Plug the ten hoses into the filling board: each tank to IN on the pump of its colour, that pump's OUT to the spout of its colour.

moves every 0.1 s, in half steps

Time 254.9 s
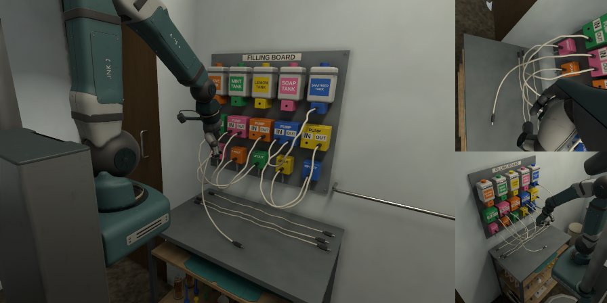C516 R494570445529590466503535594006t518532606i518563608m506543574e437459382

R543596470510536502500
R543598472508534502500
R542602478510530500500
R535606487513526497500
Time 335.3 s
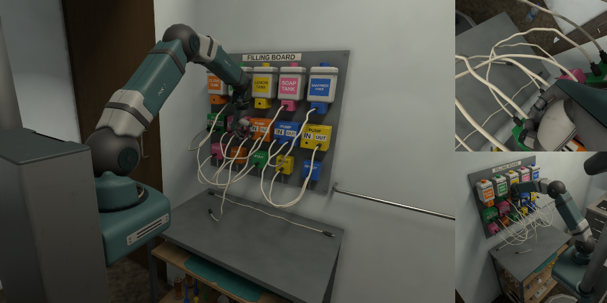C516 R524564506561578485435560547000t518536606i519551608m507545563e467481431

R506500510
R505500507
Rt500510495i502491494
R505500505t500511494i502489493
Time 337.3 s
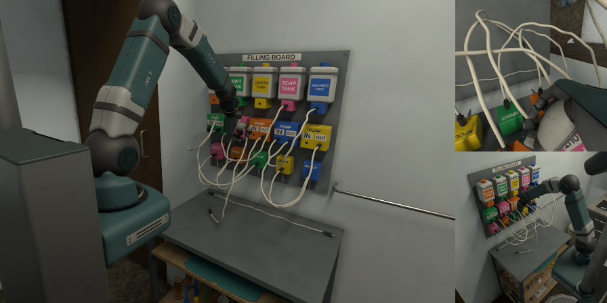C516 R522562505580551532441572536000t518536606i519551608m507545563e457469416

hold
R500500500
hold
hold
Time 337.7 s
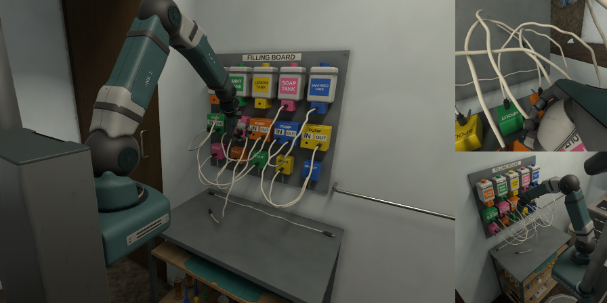C516 R522562505580550532441572535000t518536606i519551608m507545563e457469416

R500500500496508509500
R502500502490516516500
R501500504487520522500
R501502504487522522500
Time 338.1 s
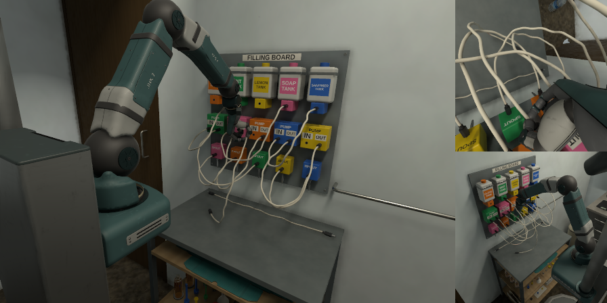C516 R522562505577561519437567538000t518536606i519551608m507545563e459470419

R502502502488524520500
R503500503486524519500
R503500503486524519500
R503502503486524517500
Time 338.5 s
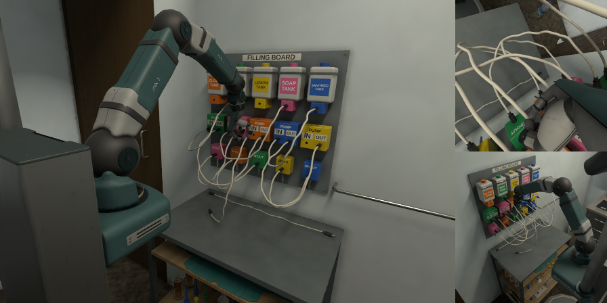C516 R522563505569573500434562543000t518536606i519551608m507545563e463475424

R502502502486524517500t500508496
R502502502484522515500
R503502505490514510500
R505502505
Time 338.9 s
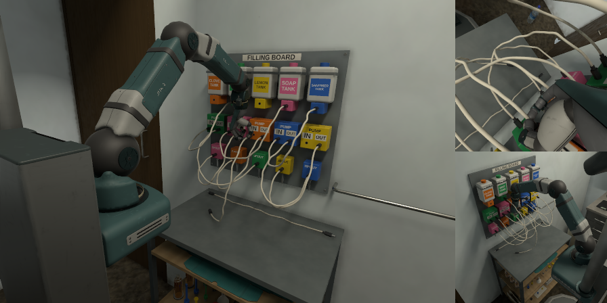C516 R522564505561578485435560546000t518536606i519551608m507545563e466480430

R505500505500502500500
R505498505
R506500510
R508500512
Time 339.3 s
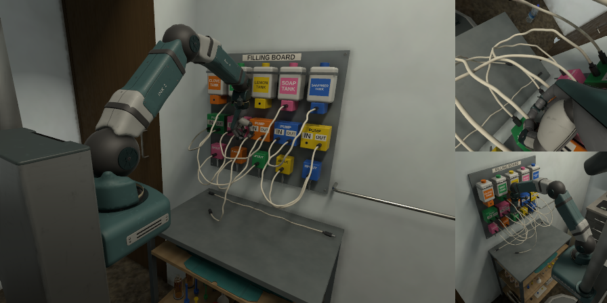C516 R524564507561578485435560546000t518536606i519551608m507545563e467482431

hold
R502500502
Rt500509496
Rt500508496
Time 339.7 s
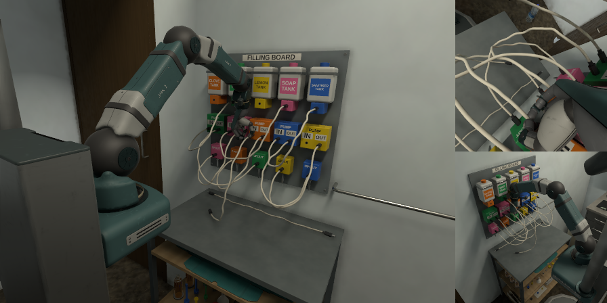C516 R524564507561578485435560546000t518536606i519551608m507545563e468482432

R500500502500498498500
R499498504505492495500t500510495i502491494
R500496508508488493500t500511494i502489493
R505496515505490495500t501513493i503488492
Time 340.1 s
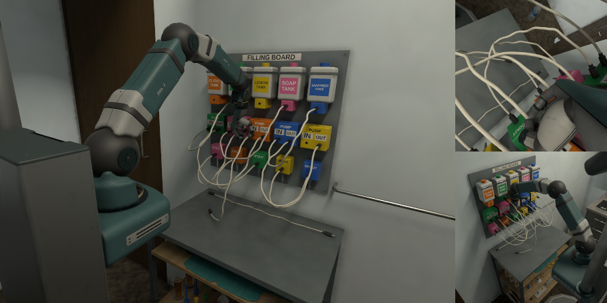C516 R524563508564576491434561545000t519536606i519551608m507545563e467481431

R511500523t501514492i503487490
R515502526t501516491i503485489
R515502524t501513494i503488492
R517500526m500500501
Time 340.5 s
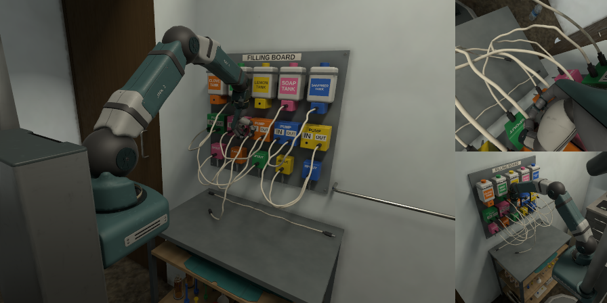C516 R525563510565576491434561544000t519536606i519551608m507545563e467483432

R518504529t501513494i503487492
R515504526
R513500525t501514493
hold
R513498523t501516493i503486491
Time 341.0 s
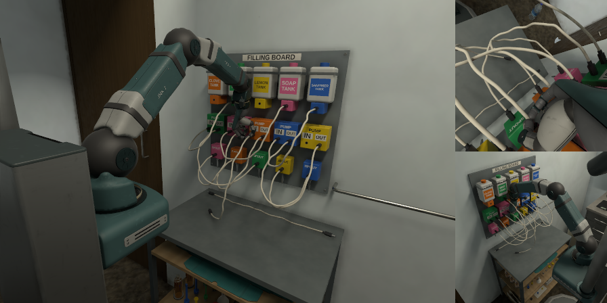C516 R525563510565576491434561544000t519535606i519551607m507545564e468484433

R510498519
R506498511t501517492i503486490
R503500505
R500500500
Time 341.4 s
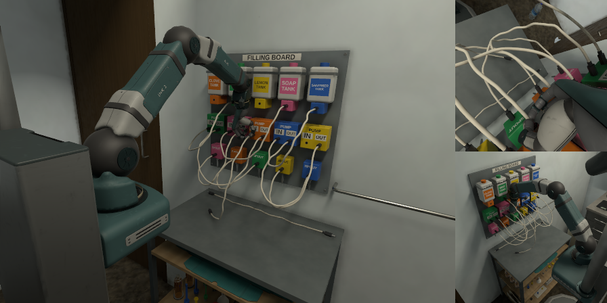C516 R525563510565576492434561544000t519535606i519551608m507545564e467482432

R498500500t501517491i503485489m500500499
hold
hold
hold
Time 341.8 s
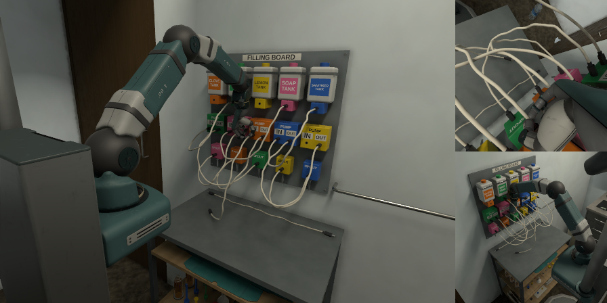C516 R525563510565576492434561544000t519536606i519551608m507545563e467482432

Rt501512494i502491493m500499502
Rt500503498i500502498m499498507
Rt499497500i499510500
Rt499496500i499511500m500500505
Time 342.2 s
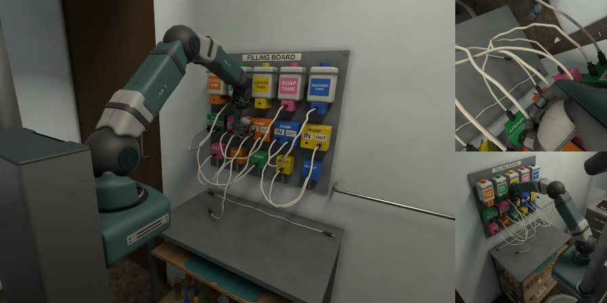C516 R525563510565576492434561544001t518534606i519557607m506543569e467482432

Rt499496501i499510500m500500502
Rt499497501i499507500m500500502
Rt500499500i499505500m500500504
R496496499
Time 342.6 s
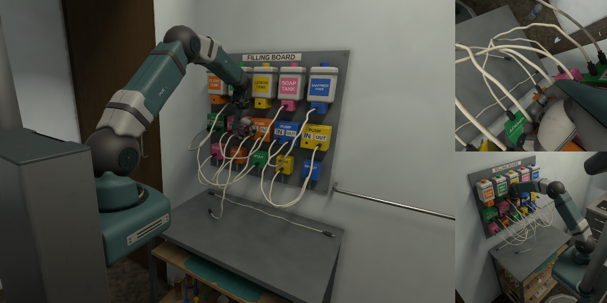C516 R525563510565576492434561544008t518531607i518564607m506543572e467482432

R481484494500498500500t500501500
R465468484
R451446463502502500500i500501501
R445428443504510501500
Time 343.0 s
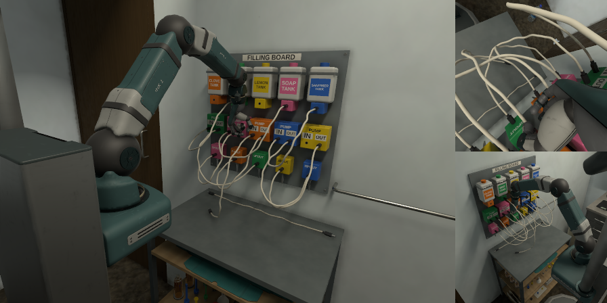C516 R519556505565576492435560546008t518532607i518565608m506543574e463477427

R448420429503516503500i500500501
R460426422503522505500i500498500
R462436420505528505500i500497500
R456444421507534508500
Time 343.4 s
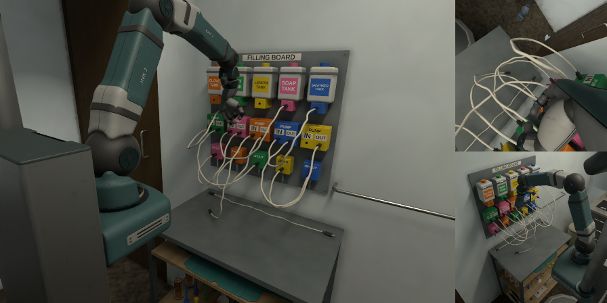C516 R511543491561578486441557556007t518532607i518564608m506543574e454466411

R452458430507536508500
R453474443506538510500
R455488453506538510500
R454494457506538510500
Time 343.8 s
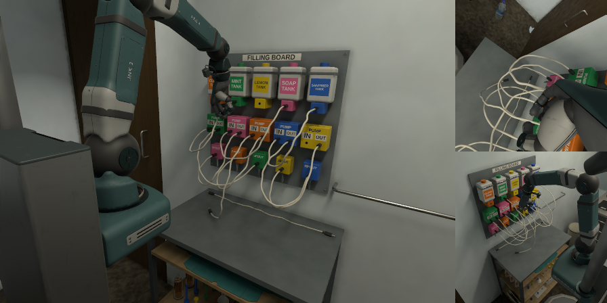C516 R500537477550582474457550575006t518532607i518563608m506543574e446461397

R452494457508538510500
R452494457508538510500
R454496457508538510500
R455496460508536510500
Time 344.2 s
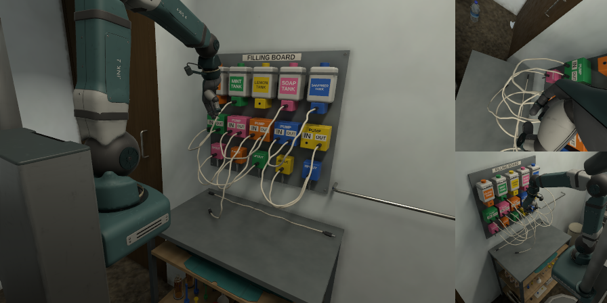C516 R491536469538587468474544586006t518532607i518563608m506543574e439459386

R455496460508536510500
R455500462508536512500
R460512467508538512500
R464526476510536510500
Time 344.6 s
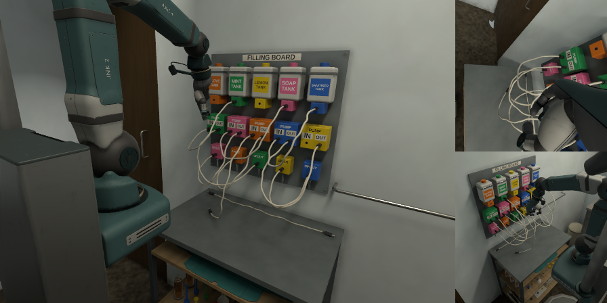C516 R480538460521591465498536593006t518532607i518563608m506543574e434459376

R472544488510536510500
R477556495512536509500
R481566502512536509500
R483572504514534509500
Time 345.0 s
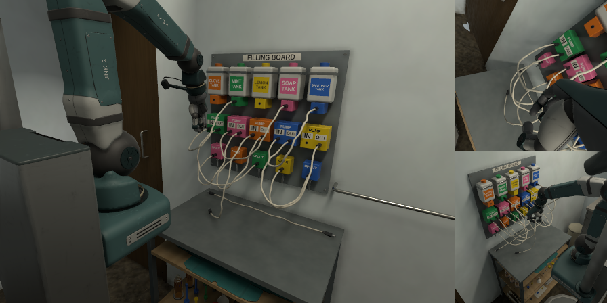C516 R475550459506595470520528594006t518532607i518563608m506543574e432459373

R483574504514534509500
R483574504514534511500
R483576504512536513500
R483576504507536516500
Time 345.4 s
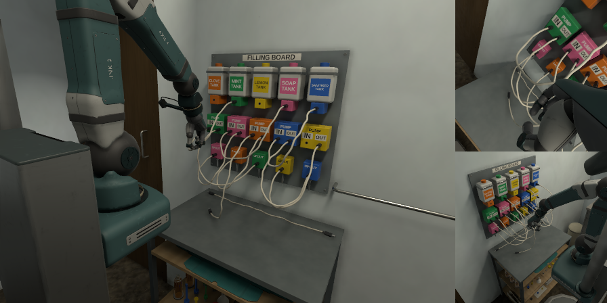C516 R471566461491597479541523588006t518532607i518563608m506543574e435459378

R484576507502534517500
R484574507498534518500
R484576507496534518500
R485578505499534516500
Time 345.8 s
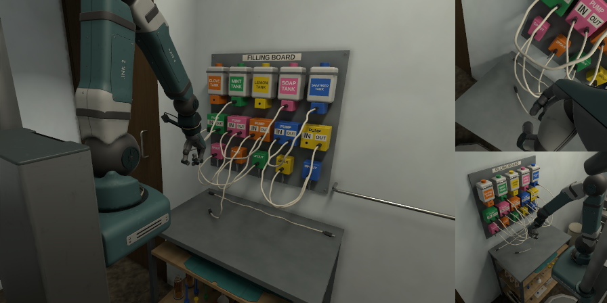C516 R467582462474595482558530575006t518532607i518563608m506543574e441459390

R488584508503534513500
R492590510508536512500
R500598518512534509500
R509604524520530504500
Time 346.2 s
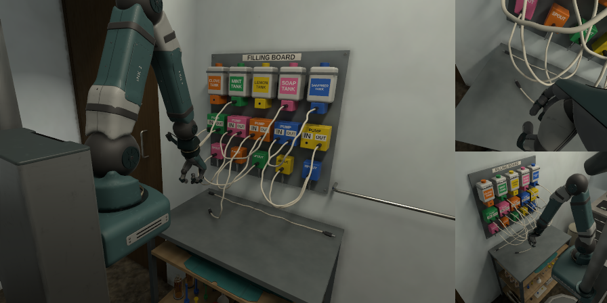C516 R466601466463593496573531561006t518532607i518563608m506543574e448464408

R516606528522526501500
R522604529525522499500
R526598532529518496500
R529590535534516493500
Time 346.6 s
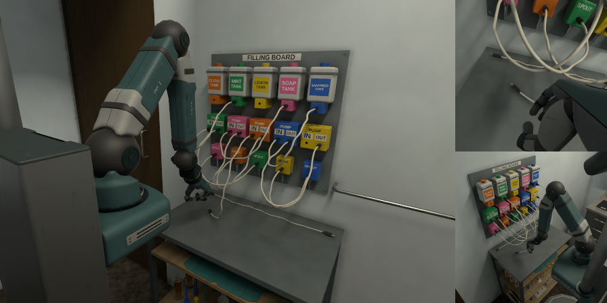C516 R470622473465592518582520554006t518532607i518562608m506543574e460479432

R533582544537514490500
R540576554537510490500
R547568567529508490500
R551560576518506492500
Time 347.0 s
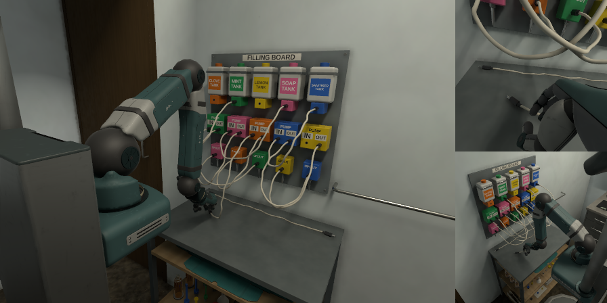C516 R478637486473587540586504550006t518532607i518562608m506543574e469502448

R550548572509504496500
R542536560505502497500
R527520536
hold
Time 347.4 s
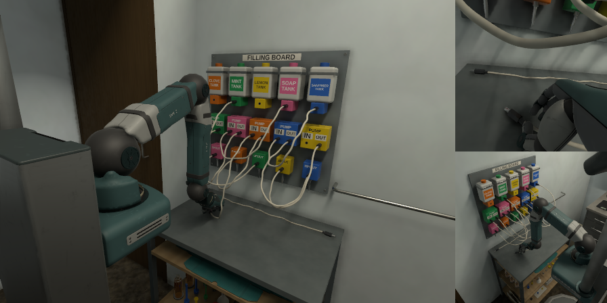C516 R485644496475587543587501549006t518532607i518562608m506543574e472512452

hold
hold
hold
hold
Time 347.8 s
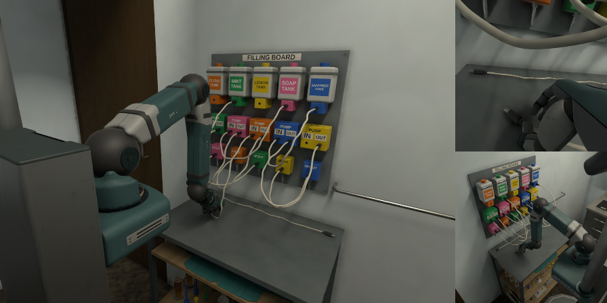C516 R485644496475587543587501549006t518532607i518562608m506543574e472512452

R501520506
R499538512
R499540512500498500500
R500528508
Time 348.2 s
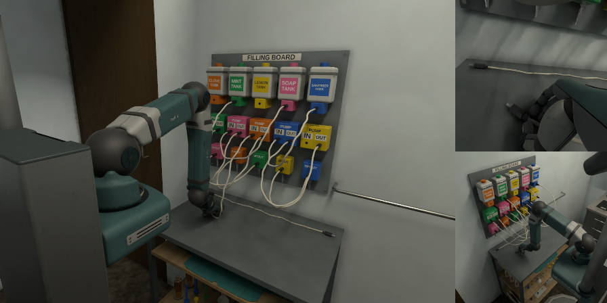C516 R485650498475587543587501550006t518532607i518562608m506543574e473518454

R500514502
hold
hold
Rt500503500i501495500
hold
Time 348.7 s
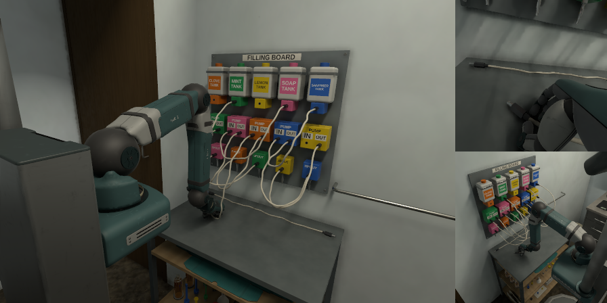C516 R485651499475587543587500550005t518532606i518561608m506543574e473519455

Rt500503500i501495500
Rt499503500i500495500
Ri500495500
Rt500503500i499500500
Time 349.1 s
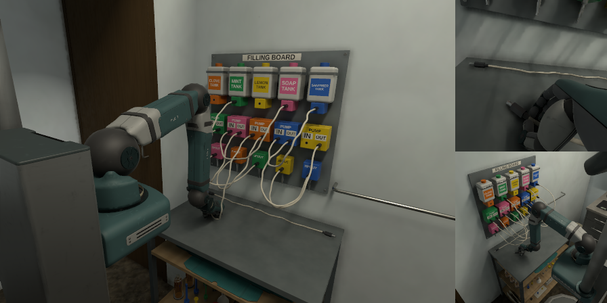C516 R485651499475587543587500550000t518535607i519556608m506543574e473519455

Rt500502498i501497498
Rt501508495i502491495m500500497
Rt501513492i503486492
Rt501514492i502486491m500500497
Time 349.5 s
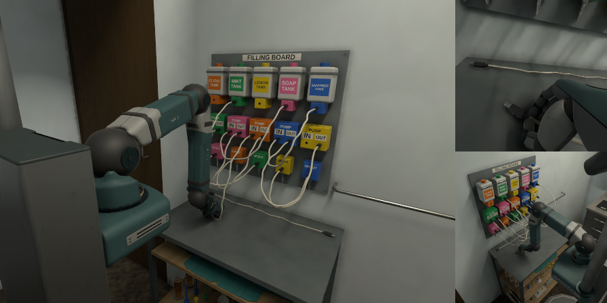C516 R485651499475587543587500550000t518536605i519554607m506544573e473519455

R500500500t501514493m500500497
R498494500m500500497
R498484500t501511495i501490494m500500497
R498470498t500506498i500493497m500500497
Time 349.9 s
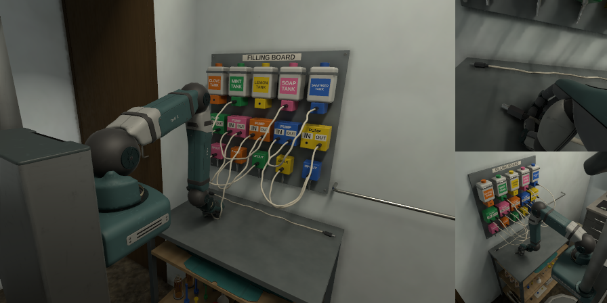C516 R485650499475587543587501550000t518536605i520554607m506545571e473518455

R497460495i500494497m500500497
R497446493m500500497
R495440493i501493496m500500497
R497460495m500500497
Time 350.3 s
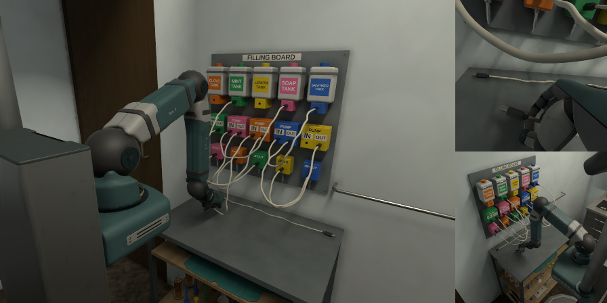C516 R484640497475587543587500550000t518536606i519553608m506545567e471508451

R498484500t500507497m500500497
Rm500500497
R500500502
hold
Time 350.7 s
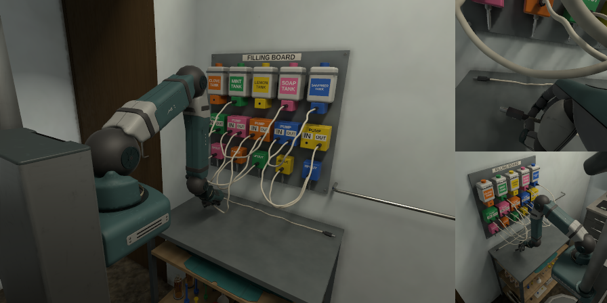C516 R484638497475587543587501550000t518536606i519554608m506545563e470506450

Rm500500499
hold
R498500498
R485486474501504504500
R467466444499508512500
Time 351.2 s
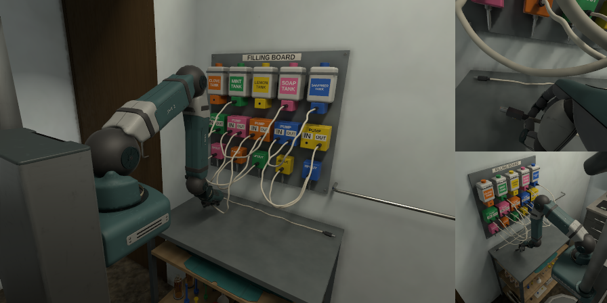C516 R484638497474587543587501550000t518536606i519554608m506545563e470505450

R454454427492512519500
R452448426485514523500t501508496i502492496
R458448438478514526500t501510495i502490494
R464448449472512527500t501512494i502489493
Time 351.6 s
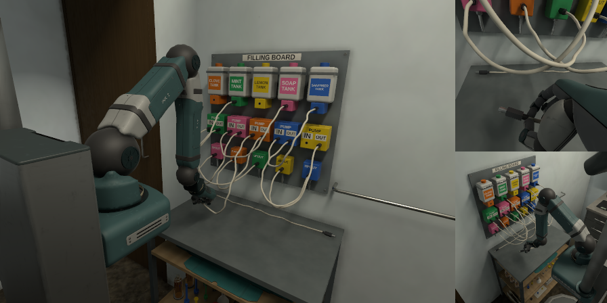C516 R475628482466585540590516541000t518536606i520553608m506545563e465490442

R466440460472514527500t501513493i501487492
R466428468472516525500t501515492i502486491
R467412474477518524500t501515491
R468400479481522521500i503485490
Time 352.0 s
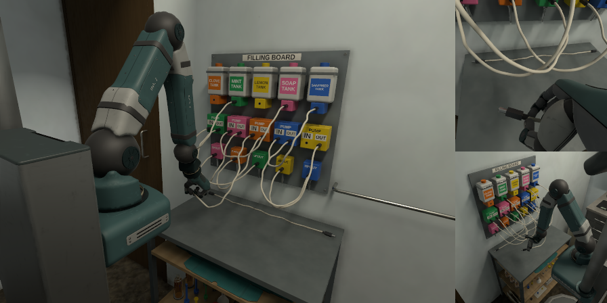C516 R467612473454584528588540524000t518537606i519553608m506545563e456473425

R468392479486524519500
R467390481490524516500
R468390485495522513500
R469390491497520512500
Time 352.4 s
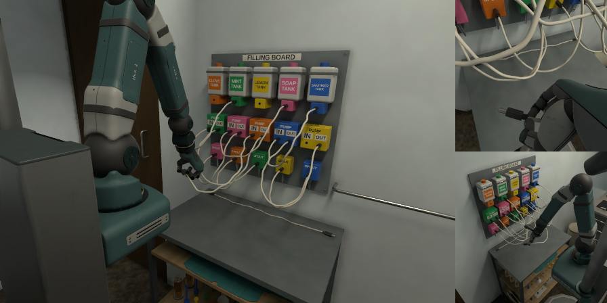C516 R460590469449580531586551506000t518537606i519553608m506545562e444461401

R471386500500520510500
R474386507505518507500
R478386516509518506500
R481388522509516506500
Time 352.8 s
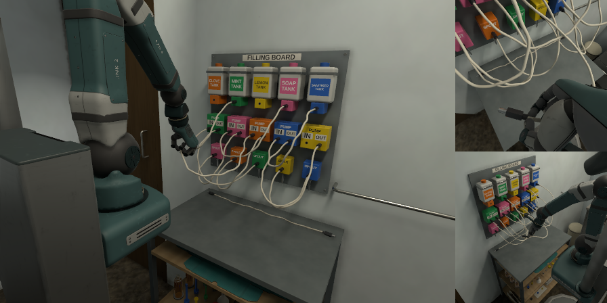C516 R456569470450577539583556497000t518537606i519553608m506545562e436459379

R484388527505516507500
R486390528502516509500
R484390527500516508500
R484390527500516508500
